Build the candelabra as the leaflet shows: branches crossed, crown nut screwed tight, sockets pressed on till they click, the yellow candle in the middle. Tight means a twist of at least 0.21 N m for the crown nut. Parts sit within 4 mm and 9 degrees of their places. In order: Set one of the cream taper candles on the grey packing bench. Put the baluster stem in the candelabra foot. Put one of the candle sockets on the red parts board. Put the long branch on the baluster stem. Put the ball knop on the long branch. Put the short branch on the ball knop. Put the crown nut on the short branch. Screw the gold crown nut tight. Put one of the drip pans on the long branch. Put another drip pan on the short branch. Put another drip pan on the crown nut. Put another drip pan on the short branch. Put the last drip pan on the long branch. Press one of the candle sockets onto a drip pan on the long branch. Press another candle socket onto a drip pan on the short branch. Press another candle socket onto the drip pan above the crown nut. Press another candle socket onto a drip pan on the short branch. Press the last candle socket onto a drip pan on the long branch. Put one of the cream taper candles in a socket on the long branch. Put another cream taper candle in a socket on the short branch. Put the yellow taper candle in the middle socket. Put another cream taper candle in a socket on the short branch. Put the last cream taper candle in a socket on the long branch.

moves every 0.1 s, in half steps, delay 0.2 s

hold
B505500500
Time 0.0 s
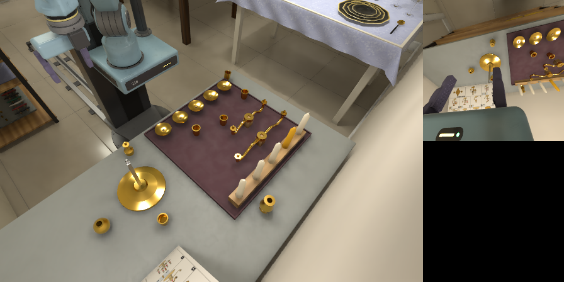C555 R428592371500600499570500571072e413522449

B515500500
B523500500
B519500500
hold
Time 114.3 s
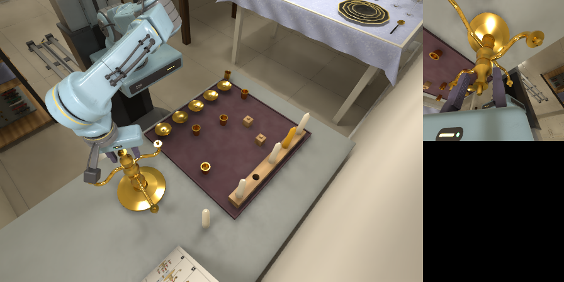C555 R446622324501600500403501476044e469575402

R502478524496502500500
R505498526494502500500e531496527
R503508525493502497500e535504526
R504518534492502499500
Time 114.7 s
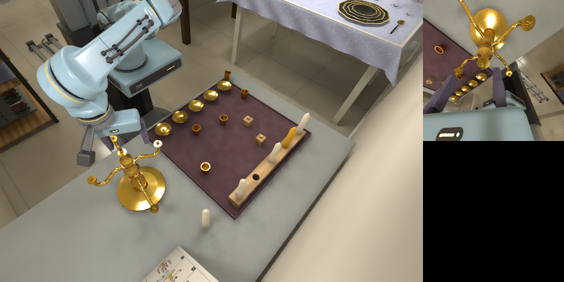C555 R447616328501600496403500477070e473570407

R506524547490502498500
R510536564485504499500
R510546576482504497500
R511552583482504497500
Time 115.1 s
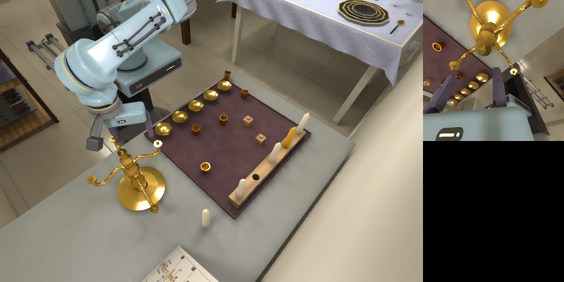C555 R448622338503599488402500479070e484572417

R508554580484506498500e560530572
R509558578484506498500e557538571
R511562577482504497500e550538570
R510562576484504498500e545538568
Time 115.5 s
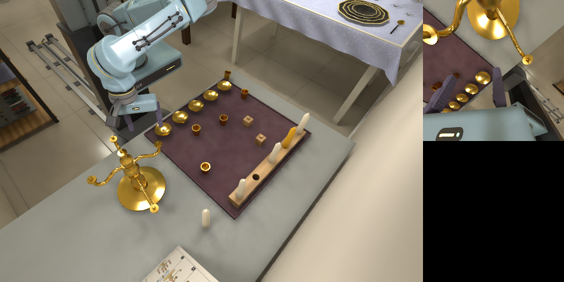C555 R451634356504597474401500483070e498578434

R508562576484504496500e541540567
R507562571484504496500
R508560565485504499500
R507546550490504498500
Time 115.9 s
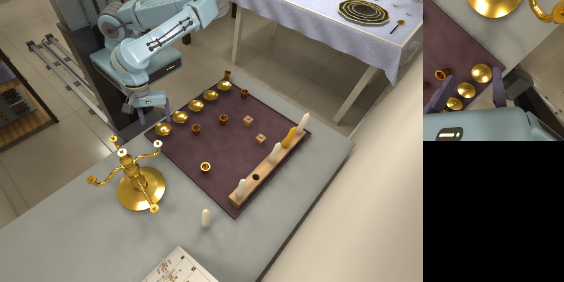C555 R453648373505592462401500486070e507587449

R503528531494502498500
R501514515
R502506505
R502502501500500500500
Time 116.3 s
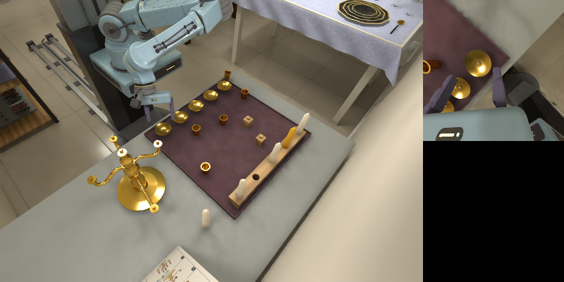C555 R454655380505590457401500488070e510591456

R500500500
hold
hold
hold
R502514494e503520493
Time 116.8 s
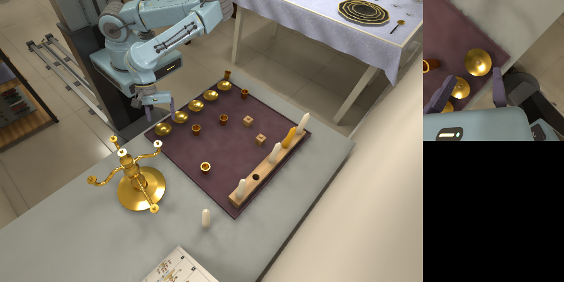C555 R454655381505590457401500488070e510592456

R502528488e505528487
R502536484
R502534484
R502530484
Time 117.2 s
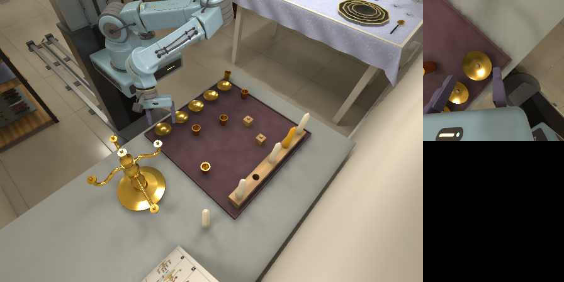C555 R454660378505590457401500488070e511596453

R502524488500500500494
R504514495
R506504500500500500460
R506498500500500500460
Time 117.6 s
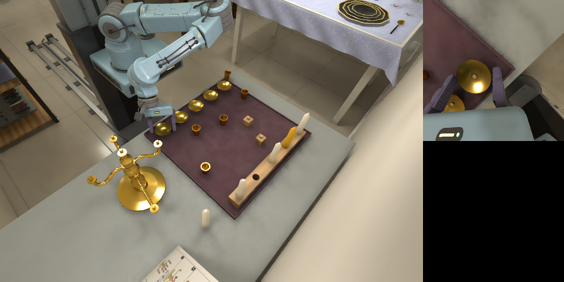C555 R455666376505590457401500488064e511600451

R503500499500500500460
R500500500500500500490
R500500500500500500490
R500500500500500500490
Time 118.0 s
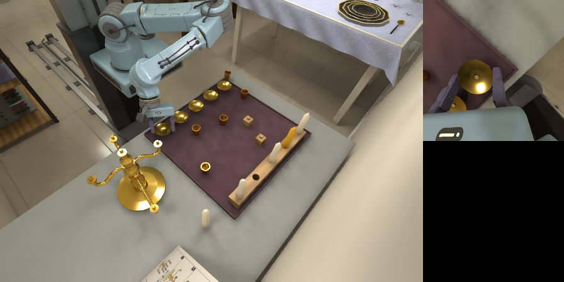C555 R456666376505590457401500488060e511600451

hold
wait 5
R500480500
R501458498e498474510
R501432492e494458511
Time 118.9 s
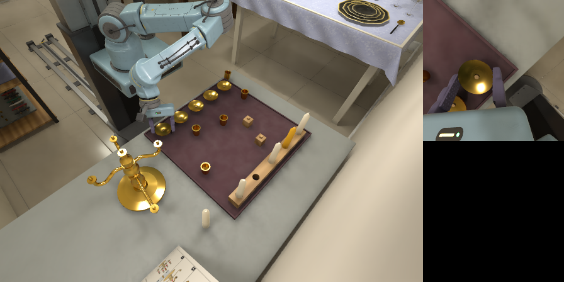C555 R456664376505590457401500488060e511598452

R504412484e486442510
R503398482500498500500e480434507
R502396477e480436507
R502396471e476438502
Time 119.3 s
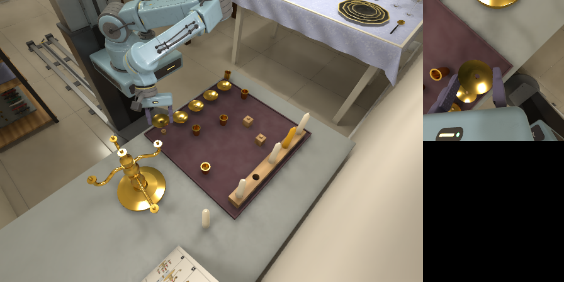C555 R456646373506590457401500487060e508587454

R502398467500498500500e474444495
R504402456e472450483
R506410445500498500500e470454472
R507420430500496500500e468460456
